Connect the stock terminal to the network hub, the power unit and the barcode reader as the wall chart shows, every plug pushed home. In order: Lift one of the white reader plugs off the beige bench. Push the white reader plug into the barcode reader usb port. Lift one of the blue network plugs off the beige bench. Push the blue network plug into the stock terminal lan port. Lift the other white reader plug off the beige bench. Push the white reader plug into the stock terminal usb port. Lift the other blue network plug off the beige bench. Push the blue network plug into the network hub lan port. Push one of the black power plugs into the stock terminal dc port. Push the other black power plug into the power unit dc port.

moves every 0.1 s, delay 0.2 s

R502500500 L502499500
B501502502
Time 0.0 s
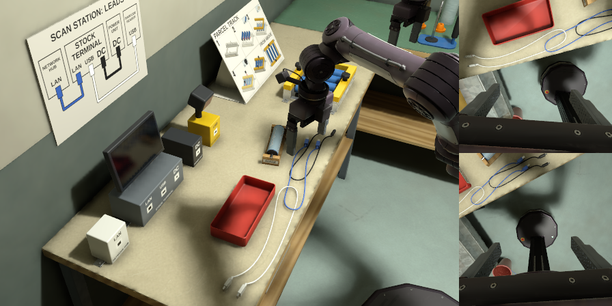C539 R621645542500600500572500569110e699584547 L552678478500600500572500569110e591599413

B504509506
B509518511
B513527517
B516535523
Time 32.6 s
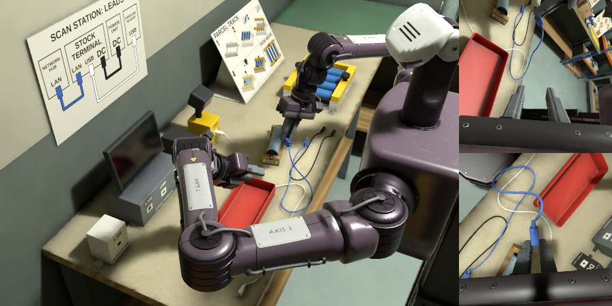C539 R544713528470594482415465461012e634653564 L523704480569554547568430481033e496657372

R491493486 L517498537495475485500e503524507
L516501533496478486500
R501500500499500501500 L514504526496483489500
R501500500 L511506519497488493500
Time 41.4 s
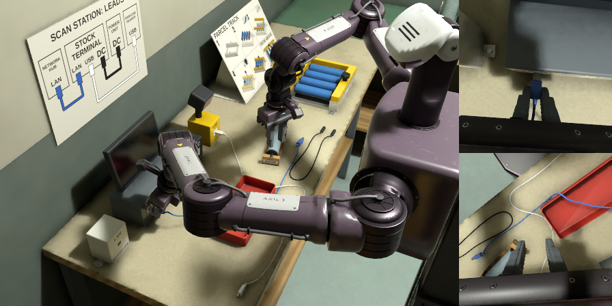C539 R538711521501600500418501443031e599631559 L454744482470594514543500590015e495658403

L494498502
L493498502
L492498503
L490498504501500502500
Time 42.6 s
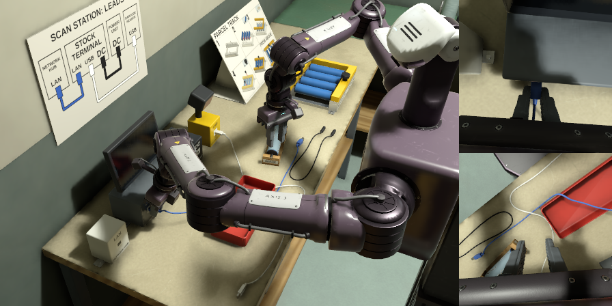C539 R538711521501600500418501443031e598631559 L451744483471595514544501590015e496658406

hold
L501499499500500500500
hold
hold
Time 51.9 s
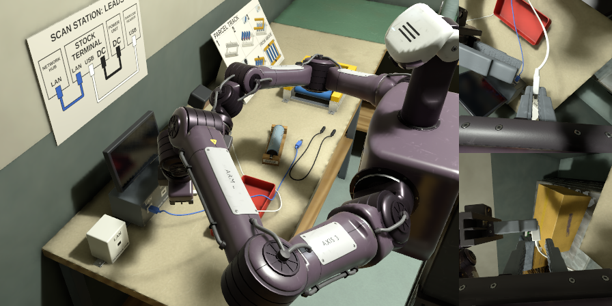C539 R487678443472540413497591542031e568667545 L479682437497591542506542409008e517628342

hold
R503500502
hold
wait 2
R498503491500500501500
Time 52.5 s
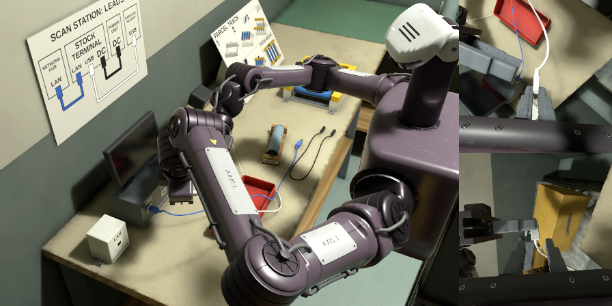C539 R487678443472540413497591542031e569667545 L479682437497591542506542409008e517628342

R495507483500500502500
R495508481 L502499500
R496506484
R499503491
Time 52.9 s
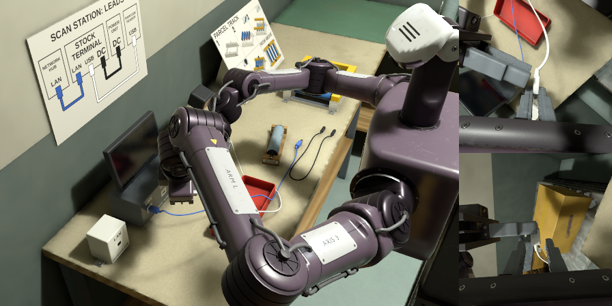C539 R485680438471539413496591542031e566668543 L479682437497591542506542409008e517628342

hold
hold
R502499502500500500469
hold
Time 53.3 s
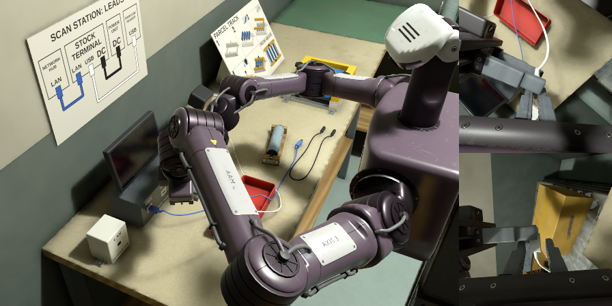C539 R484681435471539413496591542031e564669540 L479682437497591542506542409008e517628342

hold
hold
hold
hold
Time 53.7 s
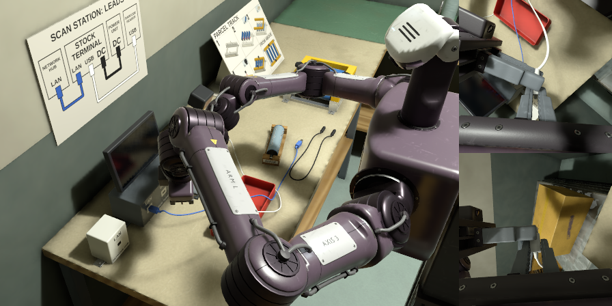C539 R484681435471539413496591542015e564669540 L479682437497591542506542409008e517628342

hold
hold
L501499500500500500516
hold
hold
L502499501
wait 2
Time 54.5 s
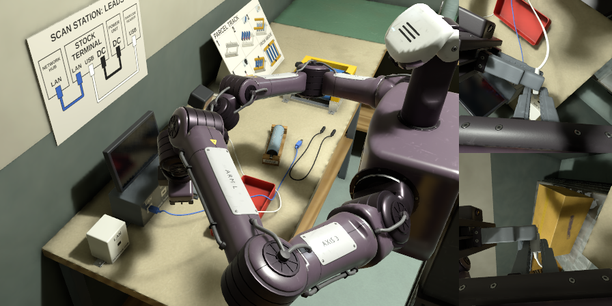C539 R484681435471539413496591542015e564669540 L479681436497591542506542409020e517628342

L502493497500499500500
L502482492500497500500
R500503505502501500500 L501474486500493498500e507493497
R498509513507503499500 L500472481500488496500e509491496
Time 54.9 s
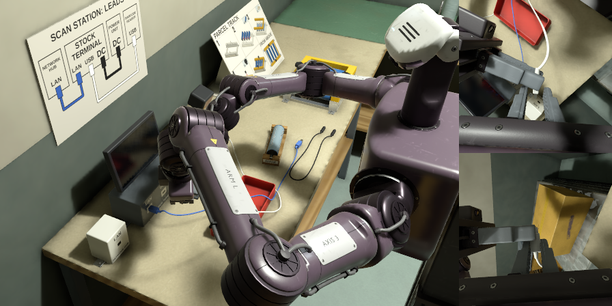C539 R484681435471539413496591542015e564669540 L479680436497591542507542409024e517628342

R495518524513506497500 L496481479500483495506e507496495
R492527534519508496500 L491500481500478493500e503504495
R490532541523509496500 L487516483500473491500e500509496
R489534545525510495500 L486524483499471490500
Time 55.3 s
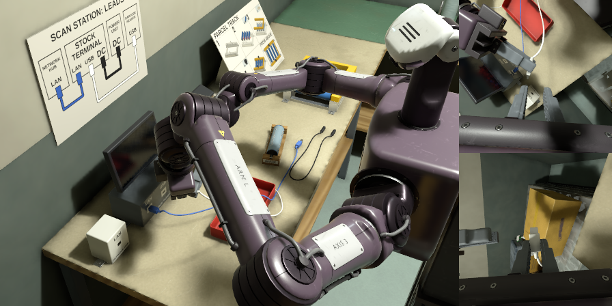C539 R482686441468549419500586552015e564666541 L478670428494591541525542412024e521626339

R489534547526511495500e492475493 L486526483500470490500
R490534547526511495500e490475490 L487526483500469491500
R491533547526511495500 L487526483500469491500
R491532548526511495500 L487526483500470491500
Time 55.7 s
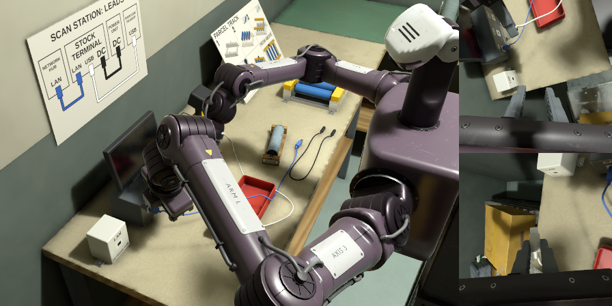C539 R477701460463576447515561578015e563656541 L471680421491592538565535432030e521632336

R491532547525511495500 L486527483499470490500
R491531545524510495500 L486527483500469490500
R492531540521509496500 L487526484500469491500
R492532531516507498500 L487526483500470491500e496501503
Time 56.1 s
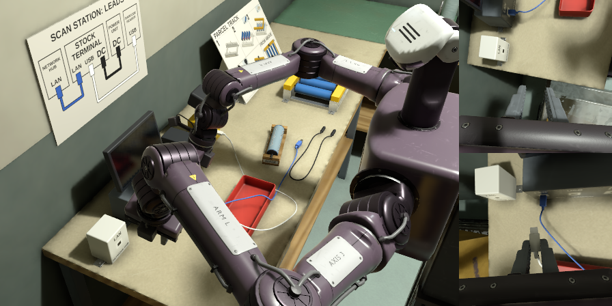C539 R472718483465593491535522591015e555648531 L464693412488594532595520476030e521638335

R492534520510504499500 L488524484500472491500
R493534511504502499500 L490521486500474492500
R494533507 L492518489500478493500
R494530504 L494513492500484496500
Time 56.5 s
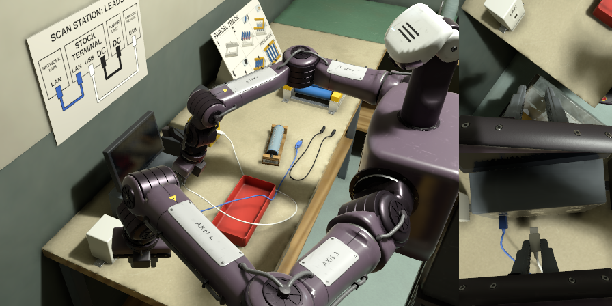C539 R468730495468594513543502590015e551651524 L458704405488596527598508516030e520639335

R496521502 L497507495499491498500
R499508501501500501500
Re498497495 L502499500500499500500
hold
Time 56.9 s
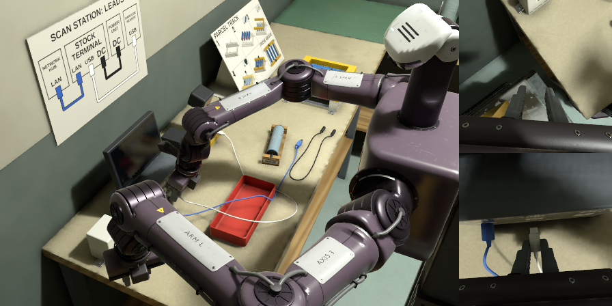C539 R464743497469594514544501590015e550658520 L454711401489597524592501540030e518640336

hold
hold
hold
hold
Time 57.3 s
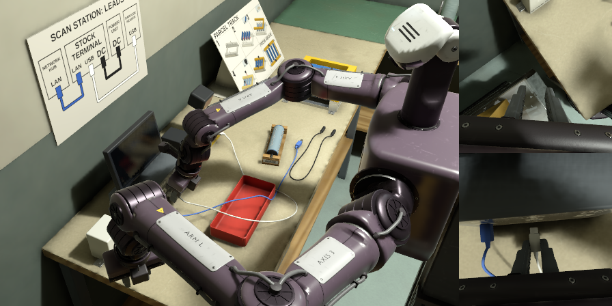C539 R464744497468594515544500590015e550657520 L455711401489597524591500541030e518640336

R500499502
R498499503
R497500503
R498500503
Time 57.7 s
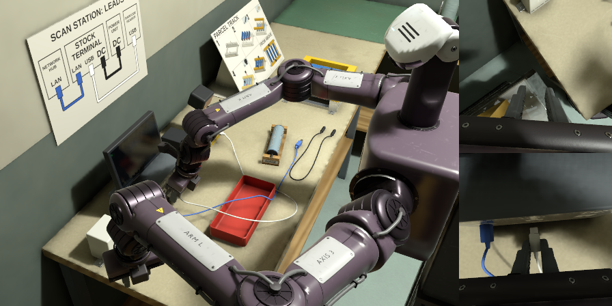C539 R464744498469594515544500590015e549657519 L454711401489597524591500541030e518640336

R498499503500499500500
R497499503
R497499503
R496500503
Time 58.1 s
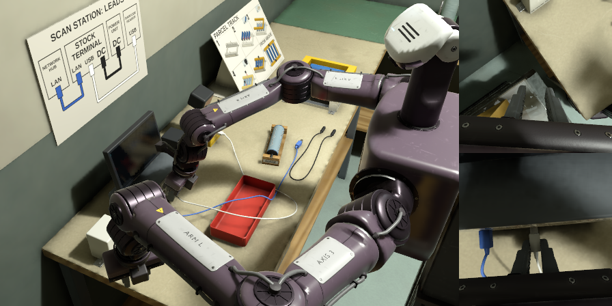C539 R462744499469594515543500590015e549657518 L454711401489597524591500541030e518640336

R495500504
R494500504
R492500504
R492500505
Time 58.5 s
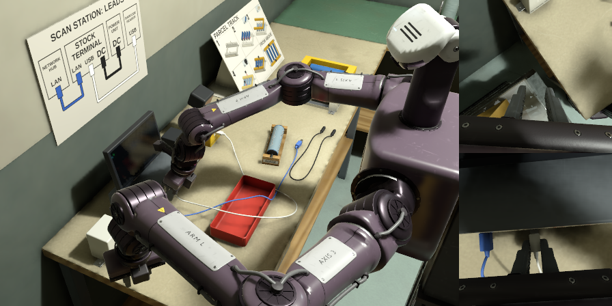C539 R461744499470594515543500590015e548658516 L455710401489597524591501541030e518640336

R490500505
R492500505
R490500506
R500501501500500500500
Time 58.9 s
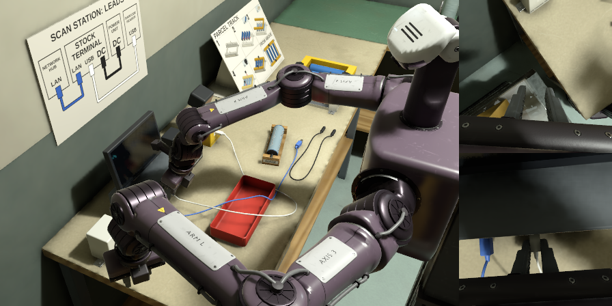C539 R460744500470594515543500590015e547658514 L455710401489597524591500541030e518640336

R500501501500500501500
hold
hold
R499500501500500501500
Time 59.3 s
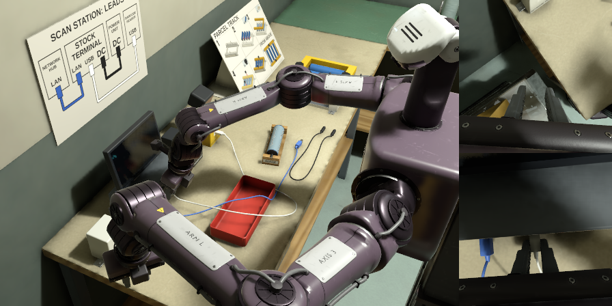C539 R460744500471594515544499590015e547658514 L454711401489597524591500541030e518639337

hold
R501500500500500500500
hold
hold
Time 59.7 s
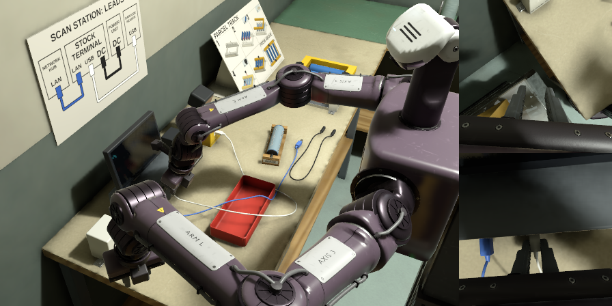C539 R460744500470594515544499590015e547658514 L455710401489597524591500541030e518640336

hold
hold
R502499500
hold
R502499500500500500500
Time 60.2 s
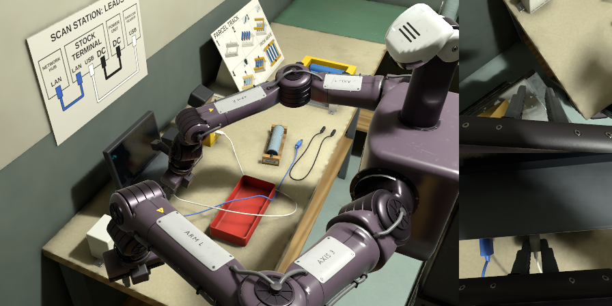C539 R460744500470594515544499590015e548658514 L454710401489597524591500541030e518640336

hold
R502499500500500500517
hold
hold
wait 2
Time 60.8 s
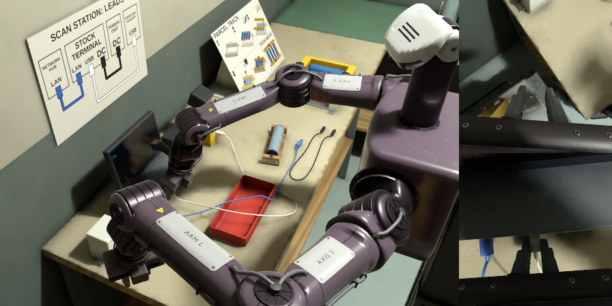C539 R460744500470594515544499590015e548658515 L454710401489597524591500541030e518640336

hold
R503495500500499501500
R505484499
R510471499500497500500
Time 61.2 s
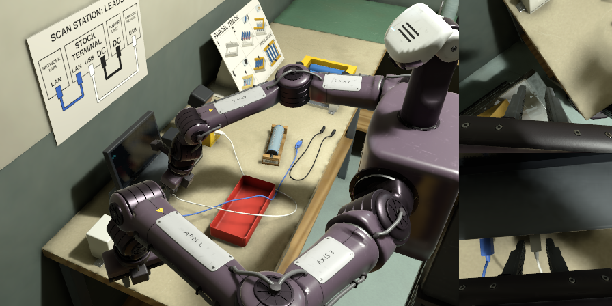C539 R460744500470594515544499590032e548658514 L454711401489597524591500541030e518640336

R516461499500495499500
R524461504501493499497
R533473515501489497500
R539487525502486496500e524486537
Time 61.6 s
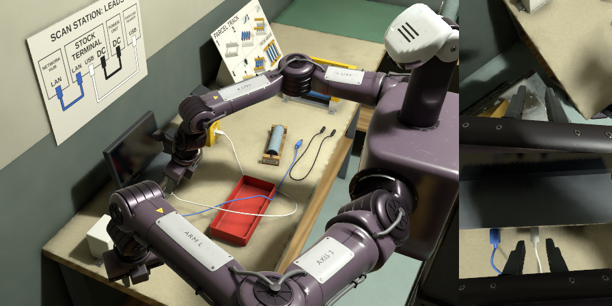C539 R463732499469594514539499592032e550652521 L454711401489597524591500541030e518640336

R541497531502485496500
R542503533502485495500
R542505533503485495500
R542504532503484496500
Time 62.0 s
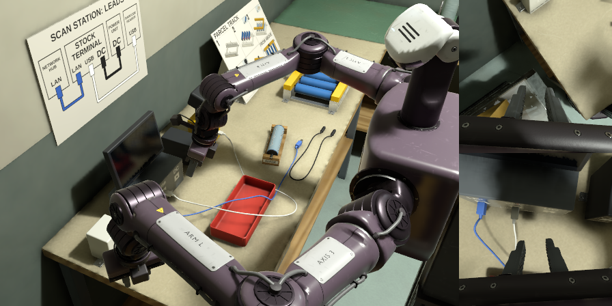C539 R478725508471595511520495598029e561645538 L455711401489597524591500541030e518640336

R541503532503484496500e535497527
R541503532503485496500e535496523
R541504532502485496500e537498521
R541504533502485496500
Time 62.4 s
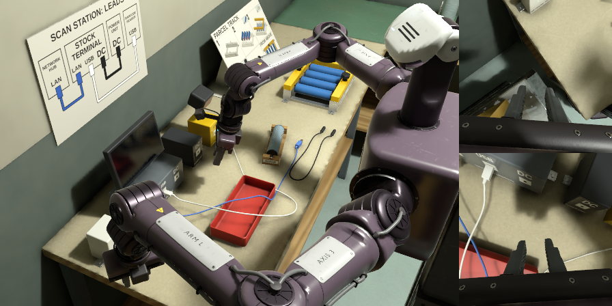C539 R496727523474596509496490599029e577645552 L454710401489597524591500541030e518640336

R540503533503485496500
R541504532503485496500
R541504532503485496500
R540503533503485496500
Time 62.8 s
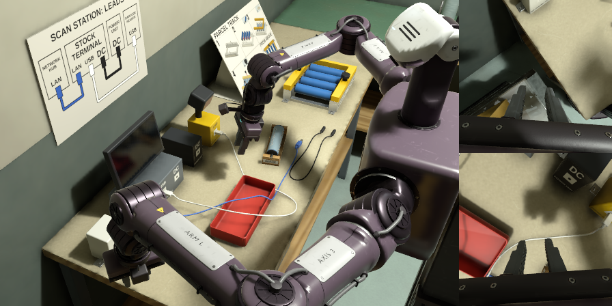C539 R514728537478597507472487595029e595644561 L455711401489597524591500541030e518640336

R541503533502485496500
R541504532502485496500e535502502
R540504532503485496500
R540503532503485496500
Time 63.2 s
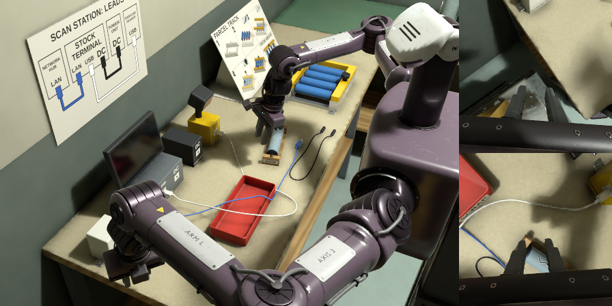C539 R532730552482598506450485585029e614647565 L455710401489597524591500541030e518640336

R541503532503485496500
R540504532503485496500
R539506531503485496500
R534510527501485495500
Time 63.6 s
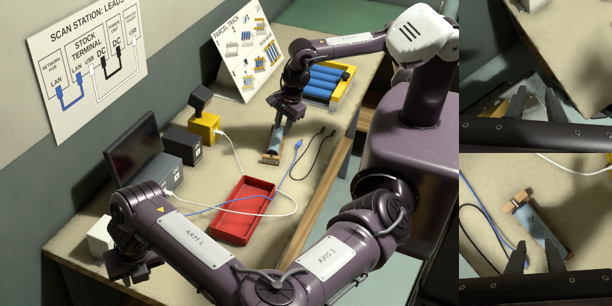C539 R549732566486599507431486571029e631649565 L455710401489597524591500541030e518640336

R527518519498486494500
R519524513497488494500
R513525509497490494500
R509519505497493496500
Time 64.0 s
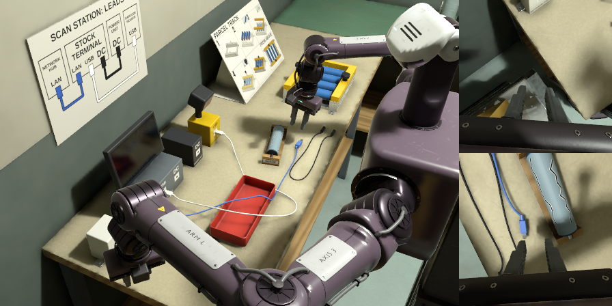C539 R564737578492600505416491553029e640652563 L455710401489597524591501541030e518640336

R506509502498497498500
hold
hold
hold
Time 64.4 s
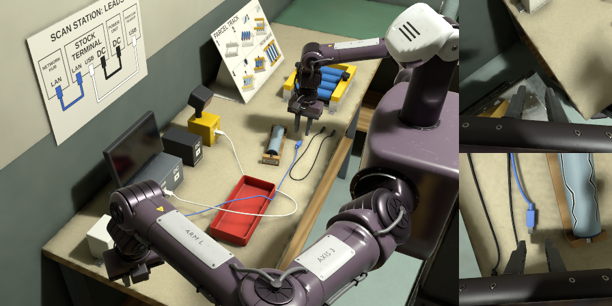C539 R568746581499600499410499544029e637653564 L455710401489597524591500541030e518640336

hold
hold
hold
R500499499
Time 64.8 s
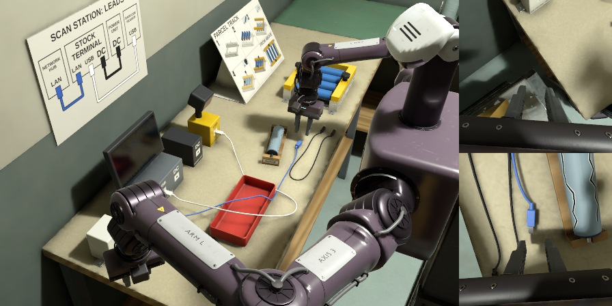C539 R568745581499600500410499544029e637653564 L455710401489597524591500541030e518640336

R499499498
hold
hold
hold
R501497493500504500500
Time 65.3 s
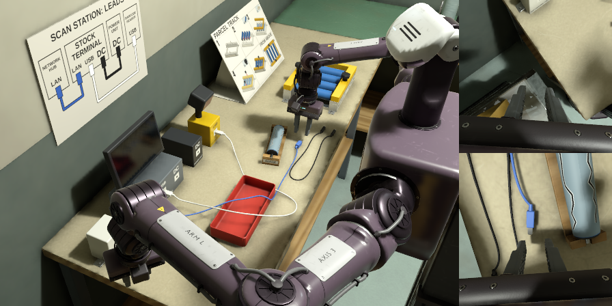C539 R568745580499600500410499544029e637653564 L455710401489597524591500541030e518640336

R500495488500508499500
R499498487501508499500
R499504489501507499500
R500510493
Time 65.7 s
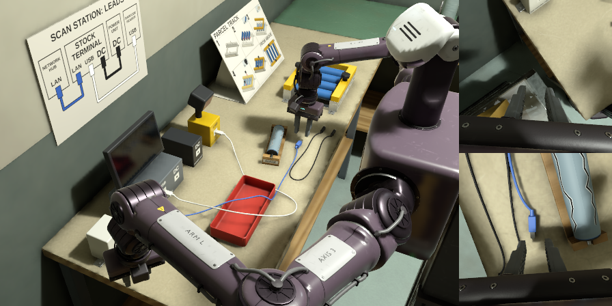C539 R567744577499600500414499551029e637653564 L455710401489597524591501541030e518640336

R501514498e494498501
R501514500
R501512500
R502508499
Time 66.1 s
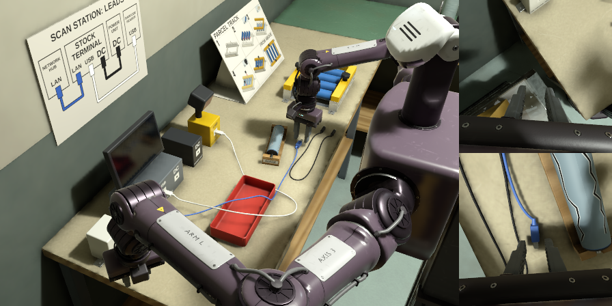C539 R567749575500600501416500555029e635653564 L455710401489597524591500541030e518640336

hold
hold
R501499499500500500471
hold
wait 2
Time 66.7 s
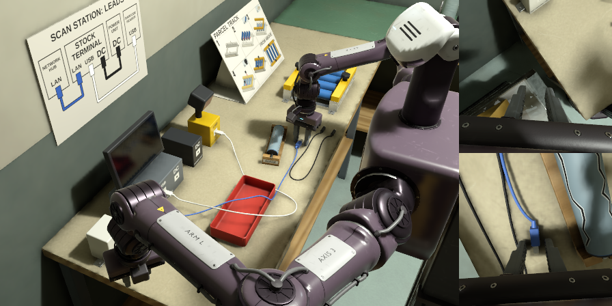C539 R567752575500600500416500555029e634653564 L455710401489597524591500541030e518639336

hold
hold
hold
hold
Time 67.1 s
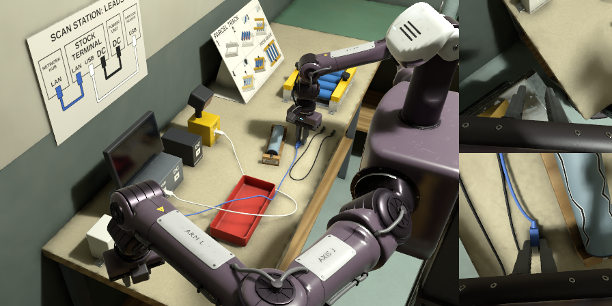C539 R567752575500600500416500555012e634653564 L455710401489597524591500541030e518639336

R499486496500499501500 L512499509503498498503
R497472492499497501500 L523498520505496495500
R494462485499493502500 L532498527507494493500
R491458479499489503500 L537497533509493492500
R488464471499482505500 L540497535510493491500
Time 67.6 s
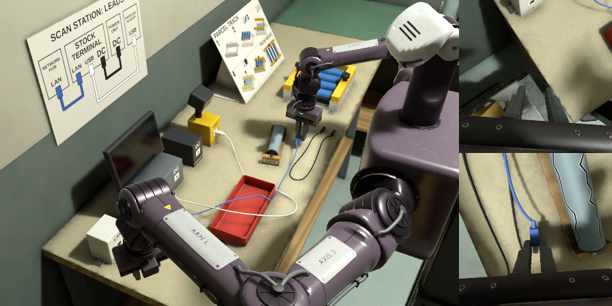C539 R566744572499600500415499552012e636652564 L461710407493596528589494545033e519640335

R486474465498476507500 L540497536511492491500
R484480462498474507500 L540497537511492491500
R484483460497473508500 L539496536511493491500
R485485460497472508500 L539496536511493490500e502500499
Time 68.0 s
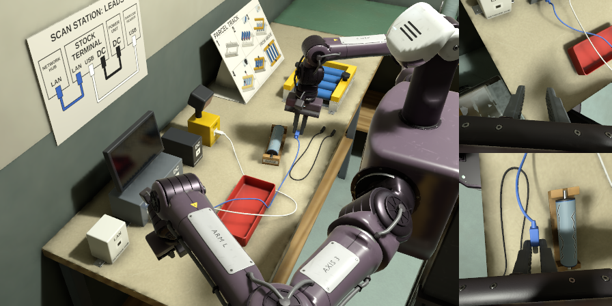C539 R560730559490599497403492524012e639651563 L478709423501591542581475553033e520644333

R485485460497473508500e494494501 L540496537510492490500
R485484460497473508500e491492502 L539496537510492491500
R485484460498472508500e488493503 L539496536511493491500
R486485460498472508500e487492503 L539496536511493491500
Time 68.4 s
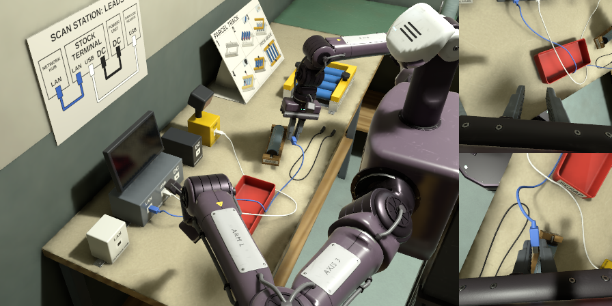C539 R552722539481597485405479478012e637649563 L497708442508582557568454557033e521645333

R486484460497473508500 L539496537511492491500
R485484460497473508500 L539495537511492491500
R486484460497473508500 L539495536511492491500
R487485462497474508500 L538495536511492491500
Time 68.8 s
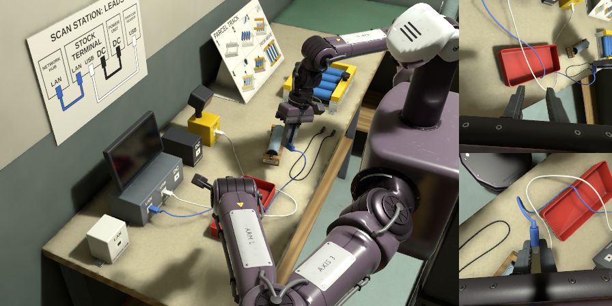C539 R545715522479594474426467442012e630645565 L514706458511571570554437555033e518645335

R490487466498477507500 L536495534510493491500
R494491478499486504500 L525497523507495494500
R498496491499494502500 L512498511504498498500
R500498496 L507498506503499499500
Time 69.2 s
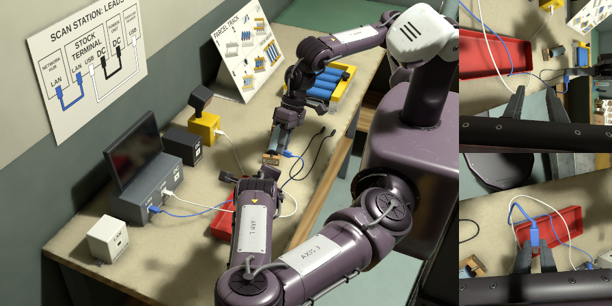C539 R540710508480592465451460423012e623643565 L528705471512560579541425551033e512645342

R500498497500499501500 L510499506e494511506
R500498497500498501500 L510499507502500499500e495527503
R500499497500498500500e498500501 L506499505502499498500e500538499
R500498497500498500500e496497499 L504500504e501539499
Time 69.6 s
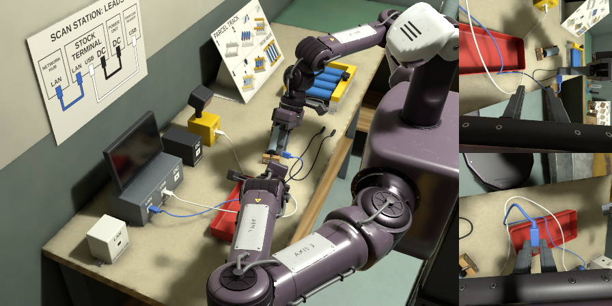C539 R540710507480591464454458421012e621642565 L532704475511557581539422549033e509647345

R500498496500498500500 L507499505502499499500e503542503
R500498496500498501500 L507498505502499499500e506545505
R500499497 L505499504502498499500e508541504
R500499497500498501500 L505499505502498498500e507533506
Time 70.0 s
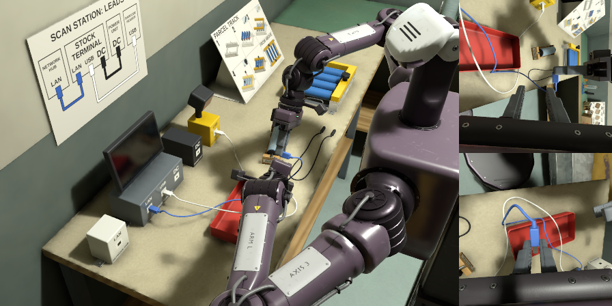C539 R539709505481591463457458420012e620641565 L534704477511555583536420548033e509665346

R500498497 L506498505502498498500e506528508
R500498497499498500500 L508498508502497498500e506531510
L519498519506496495500e507536521
R501500499500500500500 L527499531509494493500
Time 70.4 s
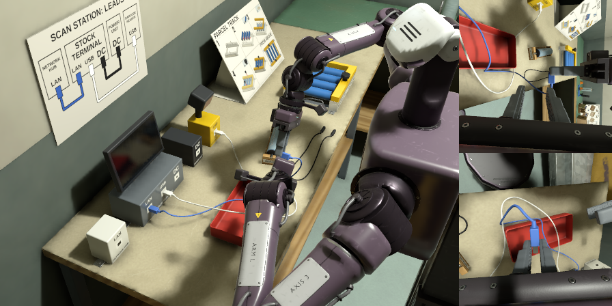C539 R539709504481590462460457419012e619641565 L536704479510552585533418547033e512680348

L520503532508493493500
L510506527506495494500
R501499499 L504505514503497497500
hold
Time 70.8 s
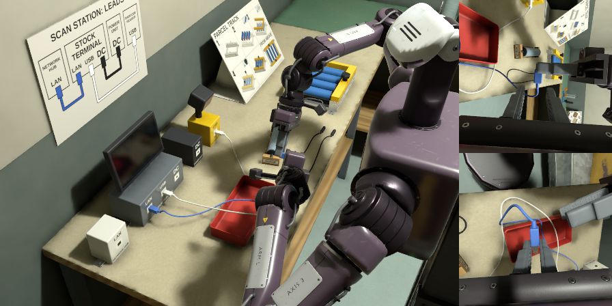C539 R539709504481590462460457419012e619641565 L544704492508542590520411540033e516696358

hold
hold
hold
hold
